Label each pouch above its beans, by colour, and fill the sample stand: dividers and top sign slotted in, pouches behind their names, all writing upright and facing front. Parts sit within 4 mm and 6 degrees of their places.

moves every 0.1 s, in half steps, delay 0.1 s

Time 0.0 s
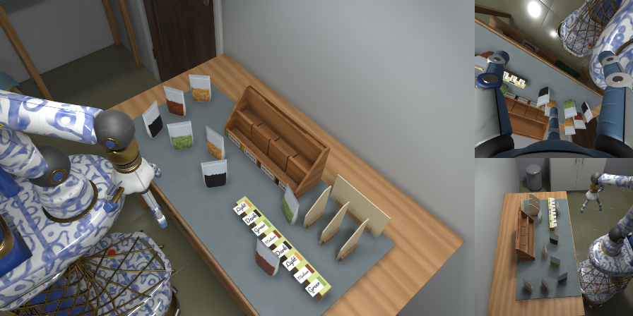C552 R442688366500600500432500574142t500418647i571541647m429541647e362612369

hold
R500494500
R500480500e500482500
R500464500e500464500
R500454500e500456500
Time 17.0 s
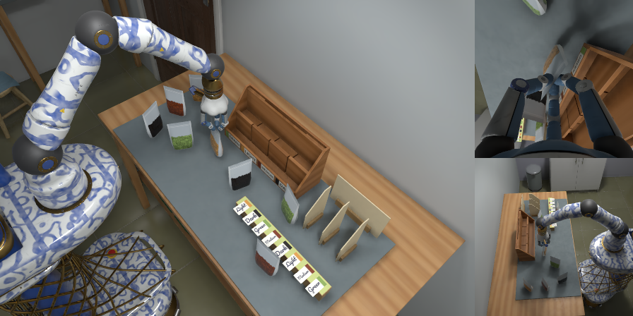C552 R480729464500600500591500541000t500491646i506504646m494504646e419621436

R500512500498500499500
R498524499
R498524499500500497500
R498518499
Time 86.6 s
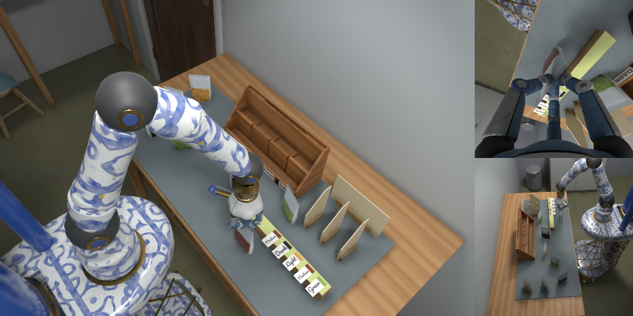C552 R498728377499600498579502562000t500491646i505504646m494504646e451602362

R420498610502512501500
R425500611503512500500
R422500612503512500500
R420500610502510501500
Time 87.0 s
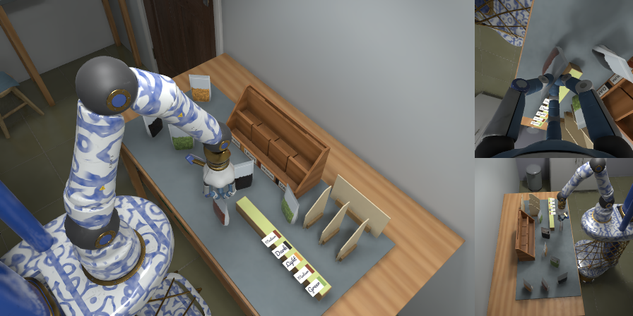C552 R481728401499600499584501554000t500491646i505504646m494504646e443601369

R419500612502510501500
R421500613503512500500
R421502613503512500500
R423504610502510501500
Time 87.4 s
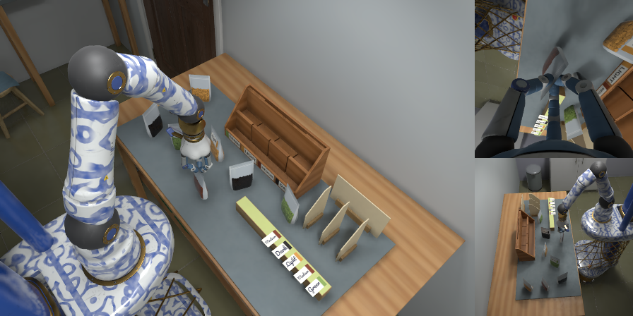C552 R463728425500600499588501547000t500491646i505504646m494504646e437603380

R430506600502510501500
R439506587502510501500
R458504563
R476504537503502500500
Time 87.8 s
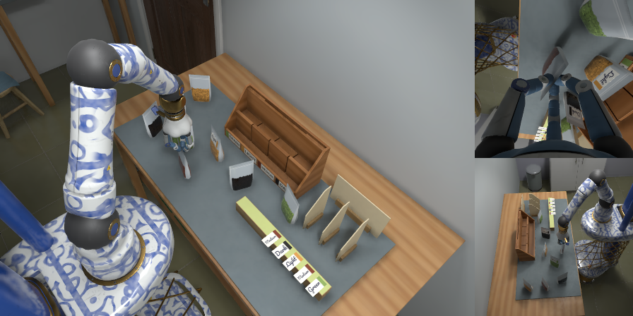C552 R450729443499600499591501541000t500491646i505504646m494504646e432608390

R490502518503502500500
hold
R500500500502500501500
hold
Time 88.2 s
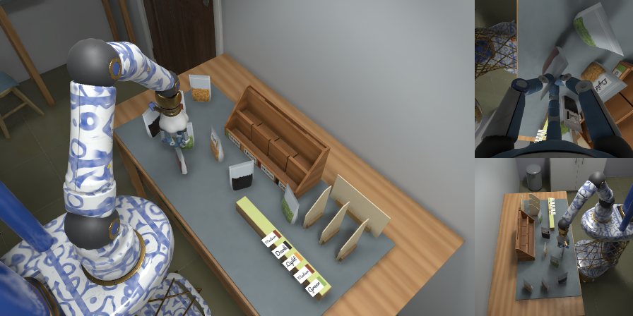C552 R449730446500600500592500540000t500491646i505504646m494504646e432609392

hold
R500514500504496501500
R498530499507494500500
R501530498506496499500
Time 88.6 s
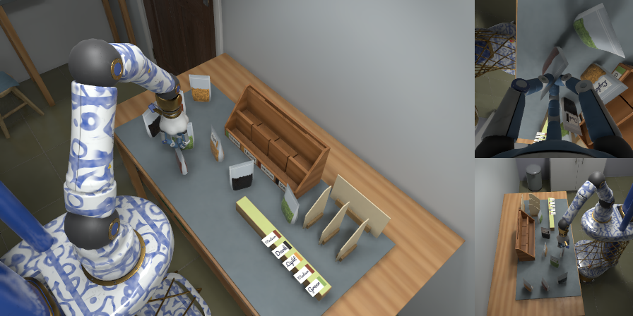C552 R449732446499600502591500542000t500491646i505504646m494504646e432609392

R501522498
R500512500500498500500
R500502500
hold
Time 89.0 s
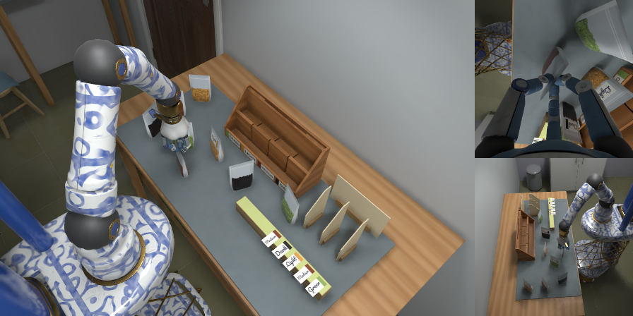C552 R449736446499600503590499544000t500491646i505504646m494504646e433611394

hold
Rt500496499i504501500m497501500
hold
Rt500496499m497502500
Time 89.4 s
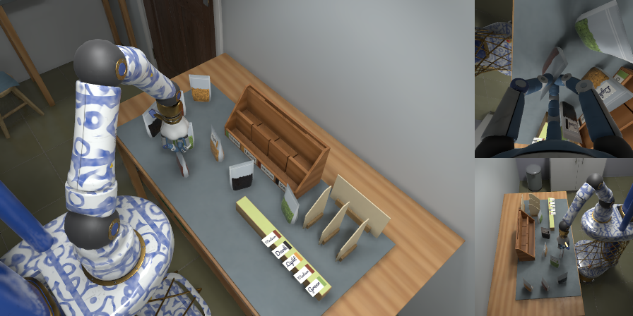C552 R449736446499600503590499544002t500489646i506505646m493504646e433611394

Rt500496499i503501500m493504503
Rt500495500i503501500m493504503
R500500500t500493501i503502500m493504503
Ri503502500m493504503
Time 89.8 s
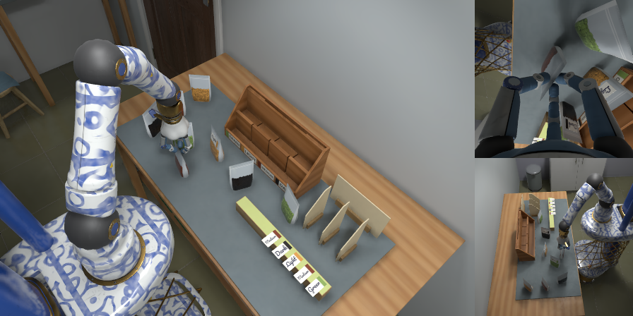C552 R449736446500600503590499544015t500483645i511506646m485509649e433611394

Ri503502499m493504502
Ri503502500m493504502
Ri503502500m494504502
Ri503502499m494504501
